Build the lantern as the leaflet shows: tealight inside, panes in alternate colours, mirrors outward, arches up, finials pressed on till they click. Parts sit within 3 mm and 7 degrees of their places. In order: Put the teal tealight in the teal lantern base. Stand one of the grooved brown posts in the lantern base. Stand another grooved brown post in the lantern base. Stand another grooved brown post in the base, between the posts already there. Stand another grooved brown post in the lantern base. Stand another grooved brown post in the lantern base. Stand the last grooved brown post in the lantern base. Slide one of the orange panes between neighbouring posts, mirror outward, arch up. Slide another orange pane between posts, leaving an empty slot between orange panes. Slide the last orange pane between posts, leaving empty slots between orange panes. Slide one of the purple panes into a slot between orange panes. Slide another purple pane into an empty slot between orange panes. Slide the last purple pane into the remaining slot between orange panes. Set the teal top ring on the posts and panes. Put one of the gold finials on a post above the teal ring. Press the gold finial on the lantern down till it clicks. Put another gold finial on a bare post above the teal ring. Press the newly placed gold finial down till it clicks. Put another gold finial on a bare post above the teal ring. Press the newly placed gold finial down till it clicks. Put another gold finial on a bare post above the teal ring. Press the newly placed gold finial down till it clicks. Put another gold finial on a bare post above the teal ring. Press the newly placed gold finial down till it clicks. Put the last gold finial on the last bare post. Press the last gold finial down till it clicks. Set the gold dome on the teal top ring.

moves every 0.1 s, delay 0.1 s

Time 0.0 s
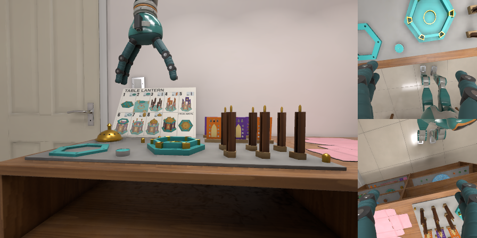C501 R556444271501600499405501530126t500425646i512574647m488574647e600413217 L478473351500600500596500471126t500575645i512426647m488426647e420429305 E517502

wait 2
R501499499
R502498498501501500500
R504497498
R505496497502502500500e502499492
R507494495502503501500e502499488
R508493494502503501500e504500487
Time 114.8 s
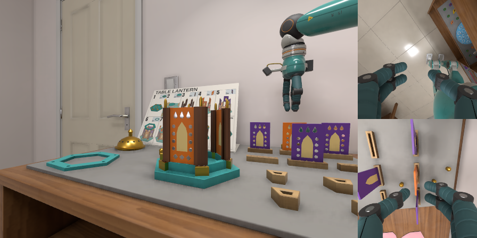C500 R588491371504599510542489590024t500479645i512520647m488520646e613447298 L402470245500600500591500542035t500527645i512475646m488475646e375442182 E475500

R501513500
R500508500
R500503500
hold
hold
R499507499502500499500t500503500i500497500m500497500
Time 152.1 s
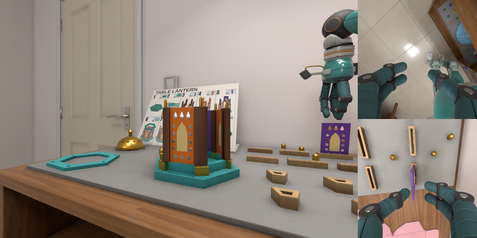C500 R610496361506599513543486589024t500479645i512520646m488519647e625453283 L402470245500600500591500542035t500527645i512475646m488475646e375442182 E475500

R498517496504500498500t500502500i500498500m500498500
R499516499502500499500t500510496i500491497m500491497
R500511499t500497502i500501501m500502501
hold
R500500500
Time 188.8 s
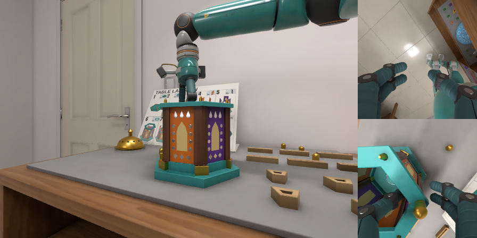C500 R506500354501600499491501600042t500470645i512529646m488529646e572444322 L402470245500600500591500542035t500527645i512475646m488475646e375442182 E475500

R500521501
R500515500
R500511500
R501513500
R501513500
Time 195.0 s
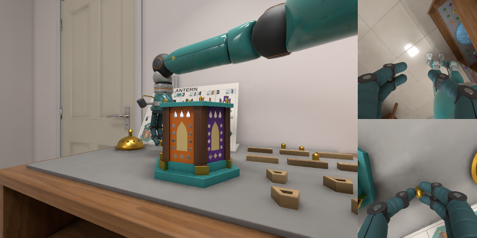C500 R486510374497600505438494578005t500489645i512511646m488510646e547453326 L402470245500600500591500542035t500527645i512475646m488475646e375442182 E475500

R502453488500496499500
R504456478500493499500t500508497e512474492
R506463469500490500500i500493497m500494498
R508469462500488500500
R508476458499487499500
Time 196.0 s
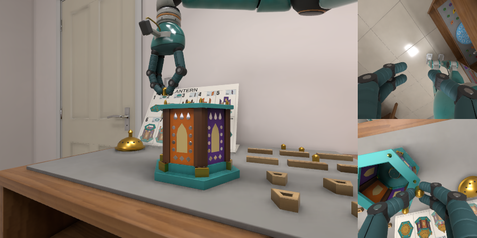C500 R492481344495600505416493554004t500489645i512511646m488510646e564439321 L402471245500600500591500542035t500527645i512475646m488475646e375442182 E475500

R500505500
hold
hold
hold
R500501500
R500503500
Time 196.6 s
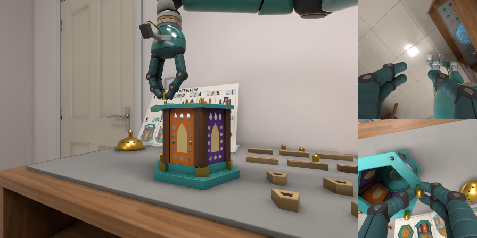C500 R492483344496600504416494554004t500489645i512511646m488510646e565439321 L402471245500600500591500542035t500527645i512475646m488475646e375442182 E475500

R500505500
R500506500
R500505500e501499499
R500505500
R500504500
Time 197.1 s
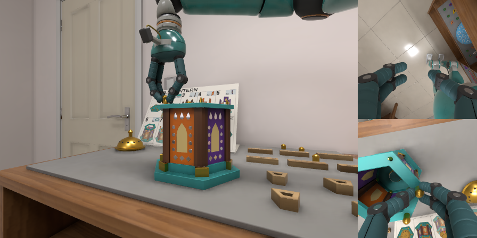C500 R492485344496600504416494554004t500489645i512511646m488510646e565439321 L402470245500600500591500542035t500527645i512475646m488475646e375442182 E475500

R500504501
hold
R500501500
hold
hold
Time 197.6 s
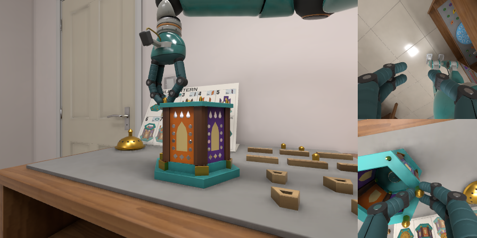C500 R492486344496600504416494554004t500489645i512511646m488510646e565440321 L402470245500600500591500542035t500527645i512475646m488475646e375442182 E475500

Rt500506498i500495498m500496499
Rt500502499i500498499m500499499
R500499500500500499500t500499500i500501500m500501500
R500499500499500499500t500498500i500502500m500502500
R500499500499500499500t500497500i500503500m500503500
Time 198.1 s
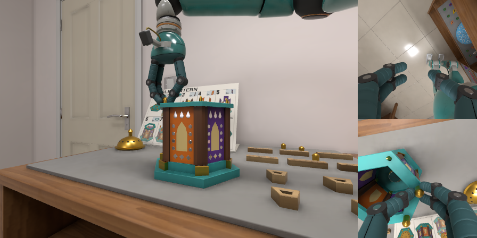C500 R492486344496600504416495554007t500487646i512513647m488511646e565439321 L402470245500600500591500542035t500527645i512475646m488475646e375442182 E475500

R500500500499500499500t500496500i500504500m500504500
R501500499499500499500t500488500i500512500m500513500
R501500499498500498500t500484500i500515500m500516500
R501499500498500498500
R500501500498500498500i500507500
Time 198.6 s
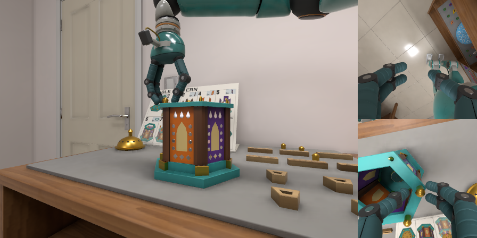C500 R493486344499600501416499554037t500472646i512526647m488526646e563439321 L402470245500600500591500542035t500527645i512475646m488475646e375442182 E475500

R500510500
R500521500
R500531501
R499537501
R498535501e500511504
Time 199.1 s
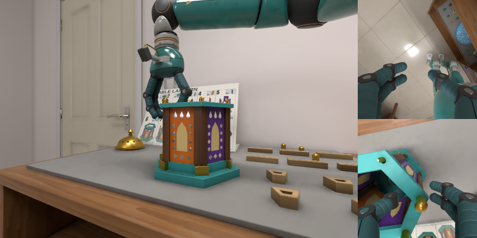C500 R492498344501600500416500554042t500470646i512529647m488529646e563445323 L402470245500600500591500542035t500527645i512475646m488475646e375442182 E475500

R498528501
R499520501
R499515500
R500512500
R500513500
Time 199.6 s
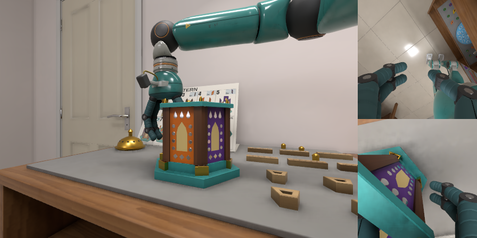C500 R492508345500600500416500554042t500470646i512529647m488529646e563448325 L402470245500600500591500542035t500527645i512475646m488475646e375442182 E475500

R501513500
R501511500
R502503500
R502493500
R502477499
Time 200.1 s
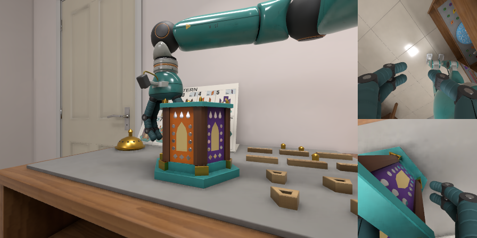C500 R492507344500600500416500554042t500470646i512529647m488529646e563448324 L402470245500600500591500542035t500527645i512475646m488475646e375442182 E475500

R502461498
R502456498e499480493
R501457500e496480493
R500465500
R500477500
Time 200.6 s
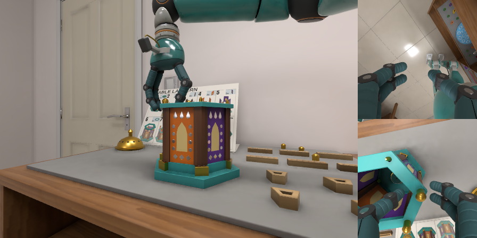C500 R493486344500600500416500554042t500470646i512529647m488529646e563440321 L402470245500600500591500542035t500527645i512475646m488475646e375442182 E475500

R500488500
hold
R500500500
hold
R500498500t500505500i500496500m500496500
R500489500t500506500i500495500
R502480500500502500500i500495500m500496500
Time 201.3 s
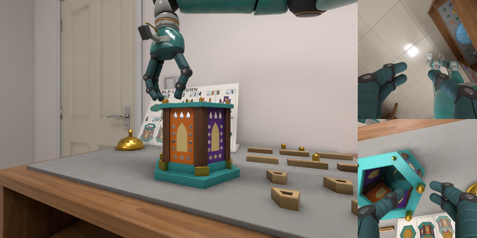C500 R493482344500600500416500554039t500472646i512527647m488527646e562438321 L402470245500600500591500542035t500527645i512475646m488475646e375442182 E475500

R516482502500512500500t500503499
R531490504500524500500t500510497i500492498m500493499
R540500505500531500500t500503499i500498499m500499500
R543508506500533500500t500507499i500495499m500496499e537500491
R544512506500534500500t500495502i500503501m500501501
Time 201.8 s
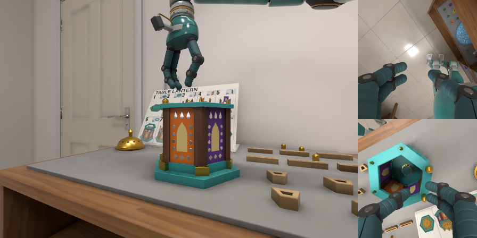C500 R506477345500600500441500581024t500480644i512520646m488522646e575436317 L402470245500600500591500542035t500527645i512475646m488475646e375442182 E475500

R543512505500534500500
R543512505499534500500t500495501
R543512506499534500500
R543511506500534499500
R543511506500534499500
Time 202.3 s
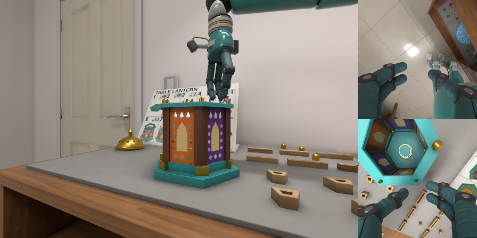C500 R530483349500600500502500600030t500476645i512523646m488523647e594440311 L402470245500600500591500542035t500527645i512475646m488475646e375442182 E475500

R543512506500534500500
R543512505500534500500
R544511505500534500500
R544511505500534499500
R543512505500534499500
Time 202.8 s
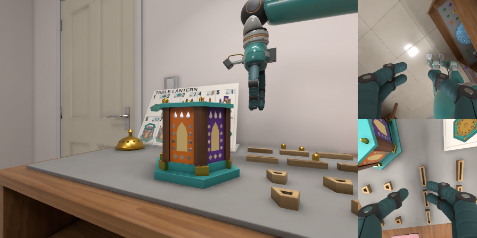C500 R554490352500600500563501578030t500476645i512523646m488523647e609446301 L402470245500600500591500542035t500527645i512475646m488475646e375442182 E475500

R543512506500533500500
R544511506500534500500
R544511505500534500500
R543513505500534499500
R541517505500533499500
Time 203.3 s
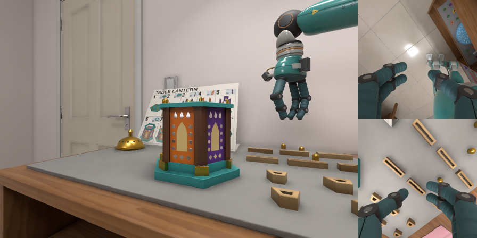C500 R578496354499600499597501524030t500476645i512523646m488523647e618449292 L402470245500600500591500542035t500527645i512475646m488475646e375442182 E475500

R533528504500526500500
R524537503500518500500
R512534502500509499500
R504525501
R500513500501500500500
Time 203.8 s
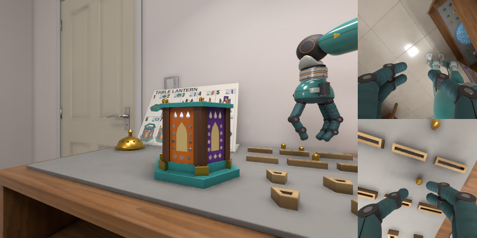C500 R591512356500600499599500488030t500476645i512523646m488523647e621451289 L402470245500600500591500542035t500527645i512475646m488475646e375442182 E475500

hold
hold
R499500500
R499502500t500504500i500496500m500496500
R500508500t500507498i500495499m500494498
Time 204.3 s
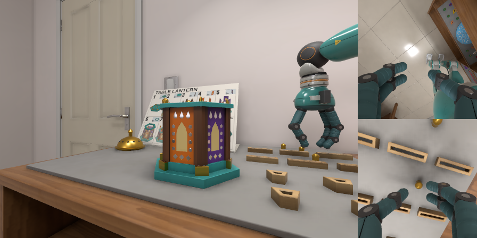C500 R591514356500600499599500488030t500476645i512523646m488523647e621451289 L402470245500600500591500542035t500527645i512475646m488475646e375442182 E475500

R500514500t500503500i500497500m500497500
R500517500t500507497i500494498m500494498
R500516500t500514495i500489497m500489497
R500511500t500499501i500500501m500501501
hold
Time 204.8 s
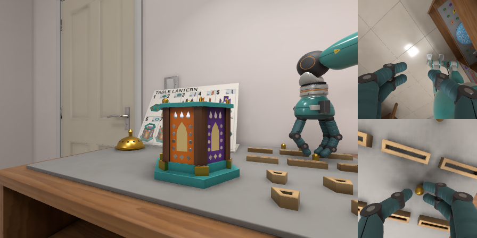C500 R591522356500600499599500488008t500488642i512513644m488513645e621452289 L402470245500600500591500542035t500527645i512475646m488475646e375442182 E475500

Rt500490504i500506502m500507502
hold
Rt500503500i500496500m500495500
Rt500506500m500495500
Ri500495500m500495500
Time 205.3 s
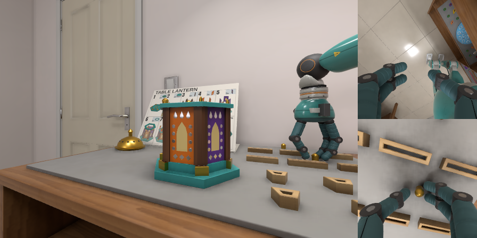C500 R591522356500600499599500488019t500481646i512517647m488517647e621452289 L402470245500600500591500542035t500527645i512475646m488475646e375442182 E475500

Rt500505500i500495500m500494500
Rt500505500i500495500m500495500
Rt500505500i500495500m500494500
Rt500502499i500499499m500498499
Rt500504498i500496498m500496498
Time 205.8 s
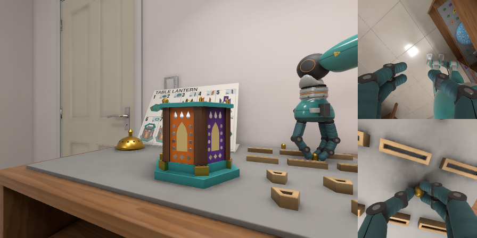C500 R591522356500600499599500488008t500487646i512512647m488512648e621452289 L402470245500600500591500542035t500527645i512475646m488475646e375442182 E475500

Rt500508496i500494497m500494497
Rt500509496i500493497
R500498500
R500490500m500493498
R499479499
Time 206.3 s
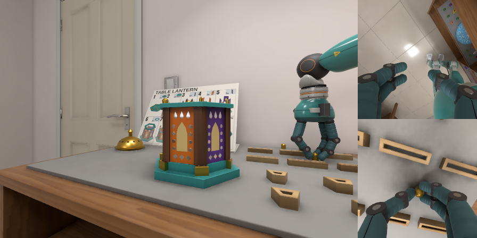C500 R591521356500600499599500489005t500488645i512511646m488511647e621452289 L402470245500600500591500542035t500527645i512475646m488475646e375442182 E475500

R494467497500503500500m500493497
R487460494500507500500
R474464489500512500500
R462472483500518500500
R456478481500521499500
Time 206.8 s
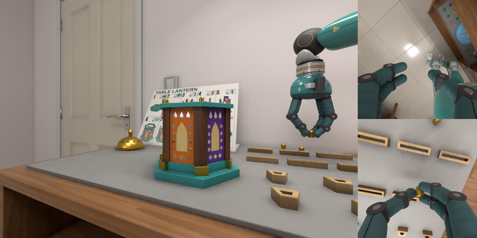C500 R582504352500600500597500475004t500489645i512510646m488510646e620450289 L402470245500600500591500542035t500527645i512475646m488475646e375442182 E475500

R455481480500522500500
R454481480500522500500
R454481480499522500500
R453482479499523500500
R454482480500523500500e481490518
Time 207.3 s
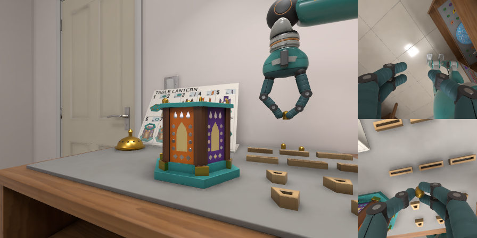C500 R558493341501600500578499438004t500489645i512510646m488510646e614448297 L402470245500600500591500542035t500527645i512475646m488475646e375442182 E475500

R454482480500523501500e478487518
R454481479500522501500e474487519
R455483479500522500500e471487519
R454482480500523500500
R454481480500523501500
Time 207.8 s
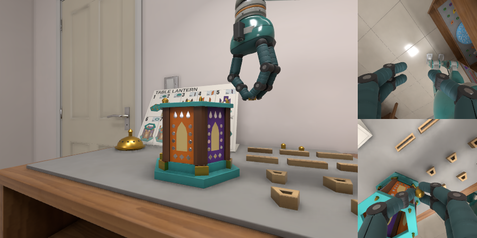C500 R532482330502600501546500411004t500489645i512510646m488510646e598440308 L402470245500600500591500542035t500527645i512475646m488475646e375442182 E475500

R454483480500522501500
R456488480500521500500
R461496482499519500500e467486509
R476508489499512501500e482494505
R493517497e497503503
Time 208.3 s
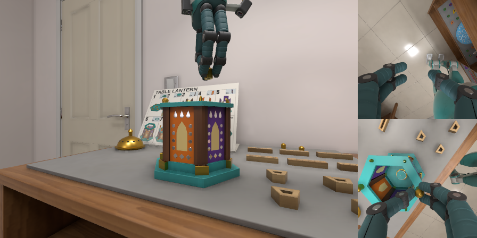C500 R510477319502600500509500400004t500489645i512510646m488510646e581433314 L402470245500600500591500542035t500527645i512475646m488475646e375442182 E475500

R501515501e502505502
R501507501
R500502500
hold
R500500500
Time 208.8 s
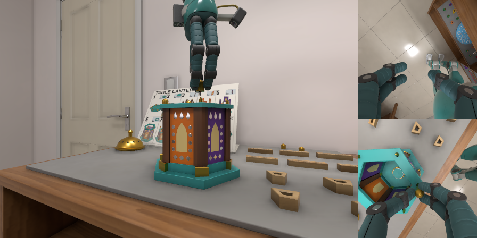C500 R509482319501600500508500400004t500489645i512510646m488510646e582435314 L402471245500600500591500542035t500527645i512475646m488475646e375442182 E475500

hold
hold
R501502500
R501505501
R501506501
R501505500
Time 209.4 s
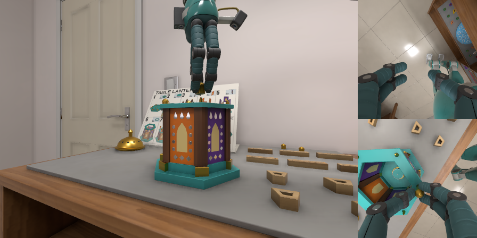C500 R509484319501600500508500400004t500489645i512510646m488510646e582436314 L402471245500600500591500542035t500527645i512475646m488475646e375442182 E475500

R501505500
R500505500
R500505500
R500504500
hold
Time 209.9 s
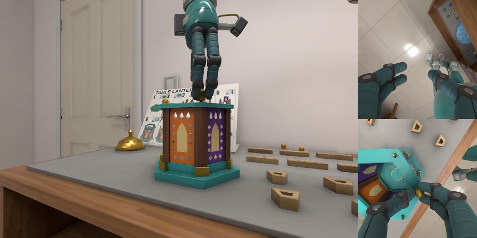C500 R510486319501600500508500400004t500489645i512510646m488510646e583436315 L402471245500600500591500542035t500527645i512475646m488475646e375442182 E475500

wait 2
Rt500505498i500497499m500496499
Rt500495500i500505500m500505500
Rt500485501i500515501m500515501
Rt500482501i500518501m500518500
Ri500516500m500516500
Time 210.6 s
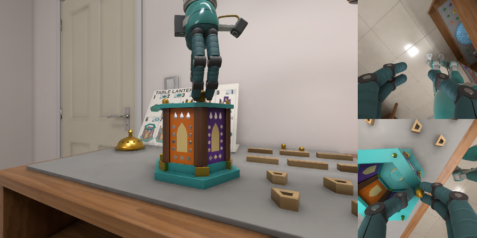C500 R510487319501600500508500400020t500481645i512518646m488518647e583437315 L402471245500600500591500542035t500527645i512475646m488475646e375442182 E475500

Ri500508500m500508500
hold
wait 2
R500499500
hold
hold
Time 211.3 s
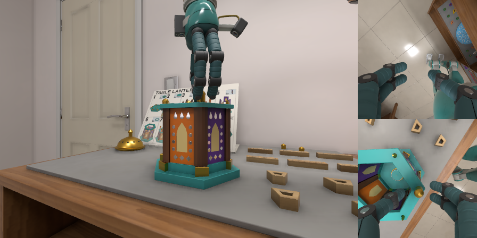C500 R510486319501600500508500400041t500470646i512529647m488529647e583436315 L402471245500600500591500542035t500527645i512475646m488475646e375442182 E475500

R500500500501500501500
hold
R500499501
hold
R500505500500500501500
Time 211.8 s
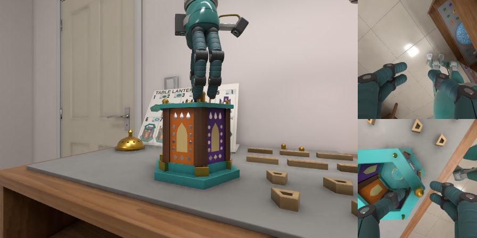C500 R510486320500600501508501400041t500470646i512529647m488529647e583436314 L402471245500600500591500542035t500527645i512475646m488475646e375442182 E475500

R500515500
R501527500
R500536499
R500538498
R500532497e500508503
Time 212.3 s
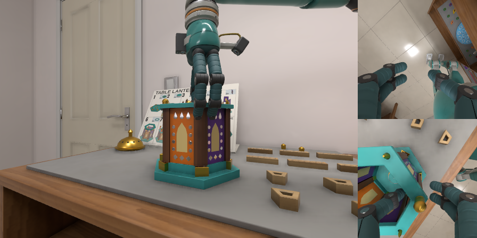C500 R510499319500600500508500400041t500470646i512529647m488529647e584442316 L402471245500600500591500542035t500527645i512475646m488475646e375442182 E475500

R500524498
R500516499
R501513500
R500512500
R501513500
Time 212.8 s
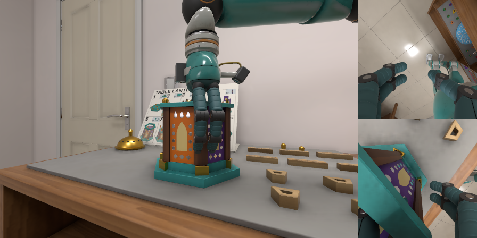C500 R509508319499600501508501400041t500470646i512529647m488529647e584444318 L402470245500600500591500542035t500527645i512475646m488475646e375442182 E475500

hold
R502507501
R502499500
R501485501
R500469503
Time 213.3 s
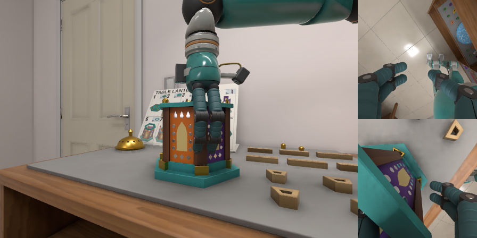C500 R510507319499600500508500400041t500470646i512529647m488529647e584443317 L402470245500600500591500542035t500527645i512475646m488475646e375442182 E475500

R500458502
R500455501e498483493
R500460501e497484494
R500471501e497489496
R500483500
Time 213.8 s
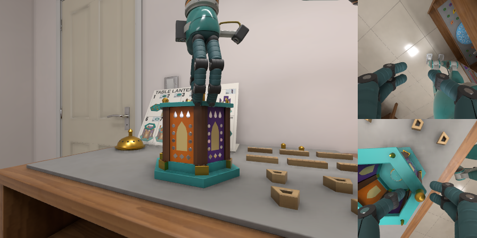C500 R510486320499600501508501400041t500470646i512529647m488529647e584436314 L402470245500600500591500542035t500527645i512475646m488475646e375442182 E475500

R500493500
hold
hold
hold
R500490500t500506500i500495500m500495500
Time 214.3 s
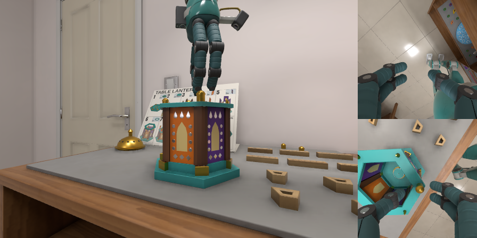C500 R510483320499600501508501400041t500470646i512529647m488529647e583435314 L402470245500600500591500542035t500527645i512475646m488475646e375442182 E475500

R503480502
R516483511500496500500i500495500m500495500
R531493521500492499500t500503499m500497499
R540505527500490499500t500500499m500498500
R543513529500489500500i500499500m500499500
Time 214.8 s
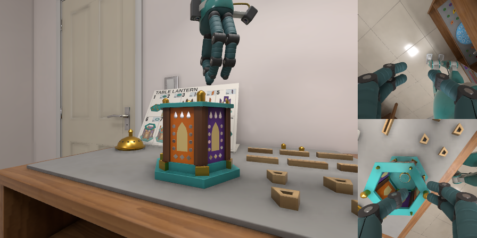C500 R521478328500600500518500402030t500477645i512524647m488523646e591437311 L402470245500600500591500542035t500527645i512475646m488475646e375442182 E475500

R544516529500489500500t500499500
R544516530500489499500
R543516530500489499500e523509486
R544517530501488500500
R544516529501488500500
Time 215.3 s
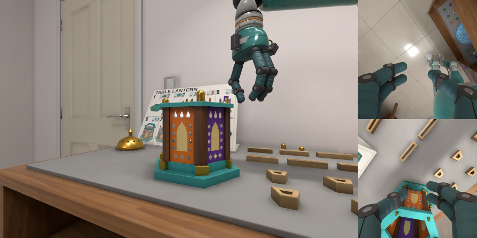C500 R545486344499600500539500408030t500476645i512523646m488523647e606444304 L402470245500600500591500542035t500527645i512475646m488475646e375442182 E475500

R544516529500489499500
R544516530500489499500
R543516529501489499500
R543516529501488500500
R543516529500488500500
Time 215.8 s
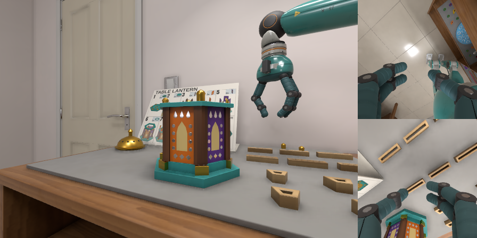C500 R569495360499600500558500418030t500476645i512523646m488523647e611449300 L402470245500600500591500542035t500527645i512475646m488475646e375442182 E475500

R543517529500489499500
R543517529501489499500
R543516530501488500500e493501508
R542516529500488500500e489503512
R541516528501489499500
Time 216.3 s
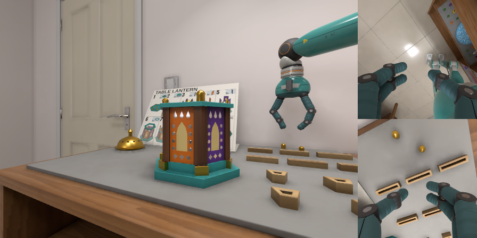C500 R593504377499600499574500432030t500476645i512523646m488523647e608451304 L402470245500600500591500542035t500527645i512475646m488475646e375442182 E475500

R536519525500490499500
R523521516
R508522506501497500500
R500513501
R499504500
